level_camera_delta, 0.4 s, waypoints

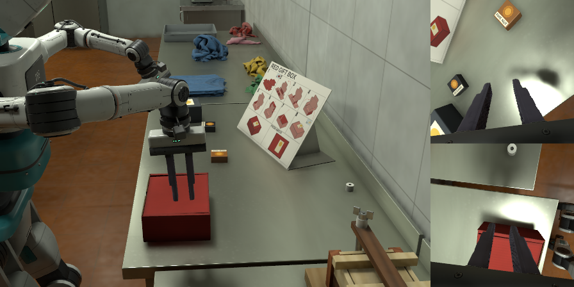R -81 589 1052, 7 100 0, -100 7 -4, 28. L -160 608 1684, 40 91 15, -49 34 -80, 40. Base. Camera 750, 0 40 92, 100 1 0

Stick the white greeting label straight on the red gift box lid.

R500500500500500500500 L461506644528538481500 B500500500
